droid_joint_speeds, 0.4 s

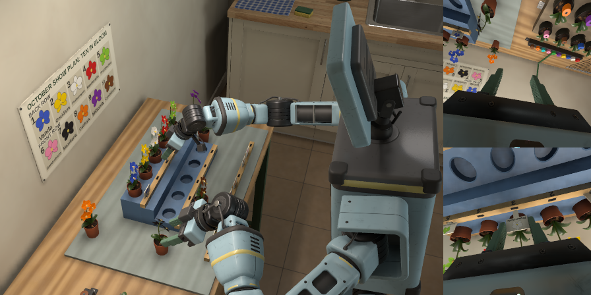R joints 76 16 -58 62 39 -75 38, 684 -155 986, 50 0 -86, 0 100 0, 46. L joints 84 64 -67 131 45 -82 68, 491 287 1132, 75 5 -66, -7 100 0, 59. Torso joints 507. Base. Camera 155 993 2124, 20 -72 -66, -96 -29 2

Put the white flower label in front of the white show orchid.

[-0.01, -0.02, 0.00, -0.06, -0.01, 0.04, -0.02, 0.60, 0.00, 0.00, 0.00, 0.00, 0.00, 0.00, 0.00, 0.47, 0.000, 0.000, 0.000, 0.000]
